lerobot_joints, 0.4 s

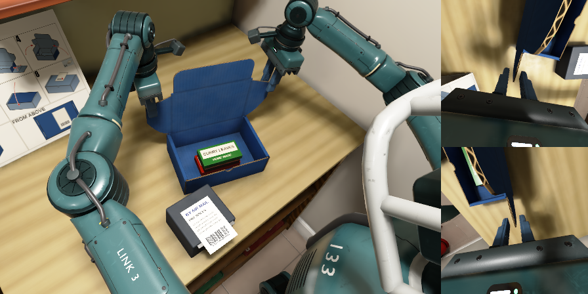R joints 78 36 -61 76 79 -104 -46, 557 -223 188, 1 11 -99, 99 -13 0, 22. L joints 89 11 -76 49 86 -97 -61, 602 86 187, -2 -10 -99, -99 15 0, 23. Torso joints 378. Base. Camera 113 270 758, 45 -39 -80, -50 -85 13
{"right_j1.pos": 77.9, "right_j2.pos": 35.6, "right_j3.pos": -61.2, "right_j4.pos": 75.6, "right_j5.pos": 79.5, "right_j6.pos": -103.6, "right_j7.pos": -46.0, "right_grip.pos": 20, "left_j1.pos": 88.7, "left_j2.pos": 11.2, "left_j3.pos": -76.5, "left_j4.pos": 49.3, "left_j5.pos": 85.6, "left_j6.pos": -96.5, "left_j7.pos": -60.6, "left_grip.pos": 21, "t1.pos": 377.5, "forward.pos": 0.0, "left.pos": 0.0, "turn_left.pos": 0.0}

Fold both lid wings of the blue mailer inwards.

{"right_j1.pos": 78.0, "right_j2.pos": 35.4, "right_j3.pos": -61.2, "right_j4.pos": 75.2, "right_j5.pos": 79.4, "right_j6.pos": -103.7, "right_j7.pos": -46.1, "right_grip.pos": 12, "left_j1.pos": 88.8, "left_j2.pos": 10.9, "left_j3.pos": -76.4, "left_j4.pos": 48.9, "left_j5.pos": 85.6, "left_j6.pos": -96.6, "left_j7.pos": -60.6, "left_grip.pos": 15, "t1.pos": 377.5, "forward.pos": 0.0, "left.pos": 0.0, "turn_left.pos": 0.0}
